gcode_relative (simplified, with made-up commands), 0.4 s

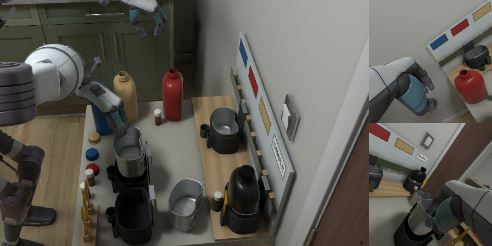R 592 -184 191, 26 -22 -94, 72 -61 34, 1, tips 21 47 153, 30 66 154, 6 69 154. L 652 226 283, 16 2 -99, -98 -11 -16, 23, tips 21 -36 153, 29 -80 155, 5 -80 155. Base. Camera 817 -1060 1102, -2 71 -70, 100 4 1

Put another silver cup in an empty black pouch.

T1 G91 G1 X1.7 Y2.6 Z-8.7 A-0.4 B0.5 C-2.0 S0.0
